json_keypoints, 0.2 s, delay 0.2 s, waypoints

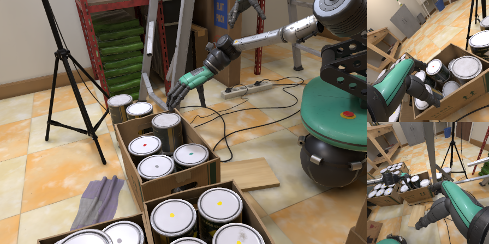R 465 -12 542, -33 68 -65, 93 37 -8, 96, tips 15 -12 123, 21 106 124, 4 106 125, -13 107 122, -28 104 102. L 577 366 355, 16 12 -98, -76 -62 -20, 96, tips 15 12 123, 21 -106 124, 4 -106 125, -13 -107 122, -28 -104 102. Camera 235 1125 791, 37 -77 -52, -92 -39 -8
{"right": {"points": [504.7, -93.9, 620.3, 411.4, -33.3, 546.9, 518.8, 9.4, 537.3], "thumb": [14.9, -12.0, 123.1], "index": [21.1, 105.6, 124.2], "middle": [3.9, 106.3, 125.3], "ring": [-12.5, 106.7, 121.6], "little": [-28.1, 104.4, 102.2]}, "left": {"points": [557.8, 351.5, 472.5, 532.7, 329.6, 343.4, 620.5, 402.0, 366.2], "thumb": [15.1, 12.0, 123.1], "index": [21.1, -105.7, 124.2], "middle": [4.0, -106.2, 125.3], "ring": [-12.5, -106.9, 121.5], "little": [-28.1, -104.4, 102.2]}}

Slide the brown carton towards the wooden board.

{"right": {"points": [504.3, -94.2, 620.3, 411.2, -33.5, 546.7, 518.7, 9.2, 537.5]}, "left": {"points": [559.0, 339.5, 460.4, 528.5, 307.2, 334.7, 608.3, 390.4, 347.4]}}
